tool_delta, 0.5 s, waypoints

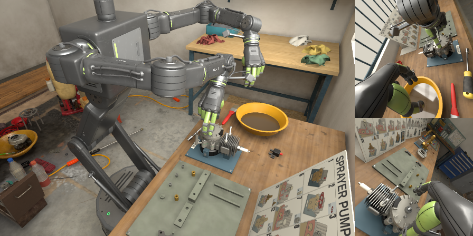R 121 521 657, -2 100 -1, -43 -2 -90, 96, tips 15 -8 124, 24 102 125, 6 103 125, -10 40 65, -21 39 60. L 279 445 852, 0 100 -1, -1 1 100, 46, tips 15 -16 124, 24 -77 125, 7 -78 125, -10 -40 66, -21 -39 59. Base. Camera 1476, -1 60 80, 100 2 0

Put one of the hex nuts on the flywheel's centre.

R500500491500500500499t500500500i499501500m500492499r500500500l500500500 L500499500500500500501t500500500i500499500m500499500r500500500l501500500 B500500500
